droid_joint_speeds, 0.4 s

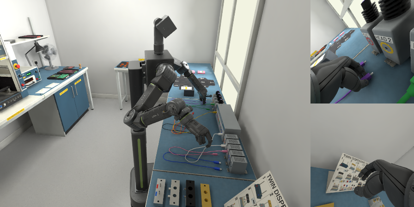R joints -45 21 84 132 52 -72 18, 183 -600 1161, 25 -17 -95, 60 -75 29, 25, tips 12 20 105, 20 58 105, 5 58 105, -8 33 55, -18 32 50. L joints 62 35 -118 55 44 -51 131, 550 395 813, 8 -3 -100, -36 -93 -1, 7, tips 13 -30 104, 19 -50 105, 5 -49 105, -8 -33 49, -18 -33 44. Torso joints 882. Base. Camera -83 -1223 1698, 8 88 -46, 100 -9 -1

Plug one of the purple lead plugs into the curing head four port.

[0.00, 0.00, 0.01, 0.00, 0.01, 0.00, 0.00, 0.69, 0.000, 0.000, 0.000, 0.000, 0.000, 0.000, 0.000, 0.000, 0.000, 0.000, 0.000, 0.000, 0.000, 0.000, 0.000, 0.34, 0.26, -0.05, 0.66, 0.00, -0.40, 0.15, 1.00, -0.003, 0.001, 0.001, 0.000, 0.000, 0.000, 0.000, 0.000, 0.000, 0.000, -0.002, -0.002, -0.001, -0.003, -0.002, -0.002, 0.000, 0.000, 0.000]
